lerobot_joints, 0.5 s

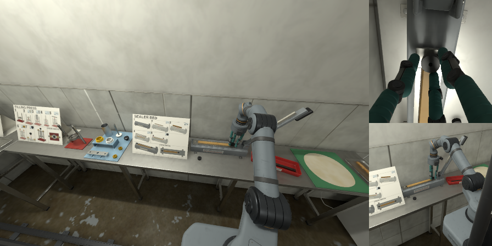R joints 25 -22 53 62 -22 77 -163, 678 -96 91, 0 0 -100, -67 -74 0, 35. Torso joints 729. Camera 25 180 775, 77 10 -63, 13 -99 0
{"j1.pos": 25.2, "j2.pos": -21.7, "j3.pos": 53.0, "j4.pos": 61.7, "j5.pos": -21.5, "j6.pos": 77.0, "j7.pos": -163.1, "grip.pos": 27, "t1.pos": 729.4}

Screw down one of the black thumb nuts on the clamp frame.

{"j1.pos": 24.1, "j2.pos": -20.2, "j3.pos": 52.7, "j4.pos": 62.4, "j5.pos": -21.4, "j6.pos": 76.5, "j7.pos": -147.0, "grip.pos": 17, "t1.pos": 729.4}
